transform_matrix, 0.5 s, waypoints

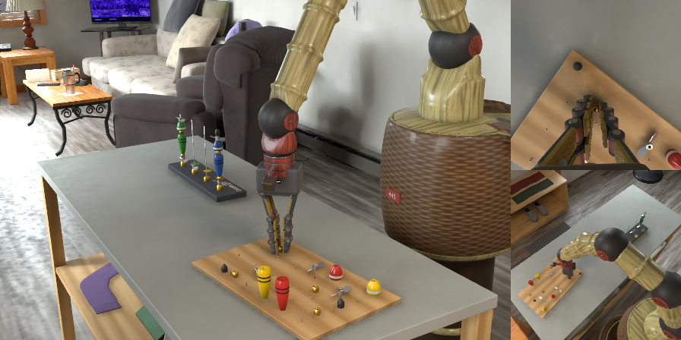R 598 157 32, -1 0 -100, -79 61 0, 10. Base. Camera 1149 1339 628, -37 -88 -31, -92 39 -3
matrix: -0.609 -0.793 -0.006 0.598 -0.793 0.610 -0.001 0.157 0.004 0.004 -1.000 0.032; gripper: 0.010
base: 0.000 0.000 0.000

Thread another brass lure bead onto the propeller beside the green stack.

matrix: -0.523 -0.852 -0.001 0.598 -0.852 0.523 -0.003 0.128 0.003 0.000 -1.000 0.116; gripper: 0.000
